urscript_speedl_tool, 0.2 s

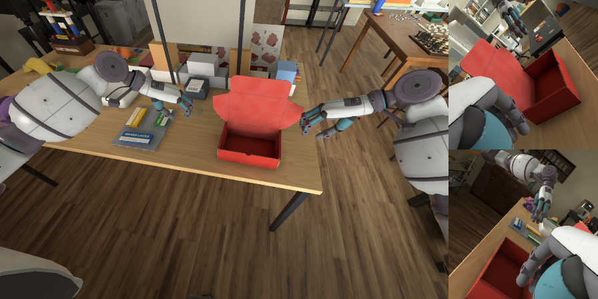R 308 444 414, -25 96 11, -94 -27 19, 34, tips 21 31 153, 30 85 155, 6 85 154. L -178 458 522, 14 97 21, -99 15 -4, 39, tips 21 -28 153, 30 -88 154, 6 -88 154. Base. Camera 630, 0 79 61, 100 0 0

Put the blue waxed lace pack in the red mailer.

speedl(in_tool([0.004, -0.010, -0.010, 0.00, 0.06, 0.05]), a=5) # right
rq_move(181) # right
set_thumb([0.000, 0.000, 0.000]) # right
set_index([0.000, 0.000, 0.000]) # right
set_middle([0.000, 0.000, 0.000]) # right
speedl(in_tool([-0.024, 0.125, -0.003, -0.16, 0.05, -0.71]), a=5) # left
rq_move(162) # left
set_thumb([0.005, 0.009, 0.000]) # left
set_index([0.000, 0.000, 0.000]) # left
set_middle([0.000, -0.009, 0.000]) # left
set_base([0.000, 0.000, 0.00])
